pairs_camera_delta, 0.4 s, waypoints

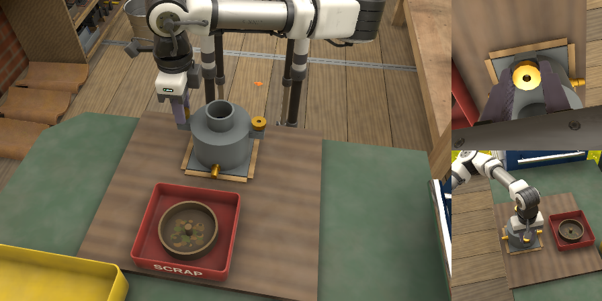R -89 -80 770, 2 64 77, 15 -76 63, 28. Camera 665, -3 -64 -77

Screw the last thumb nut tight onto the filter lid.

position x=+1 y=+1 z=+1 rotation rx=+1.3 ry=+32.3 rz=+38.4 grip=-10
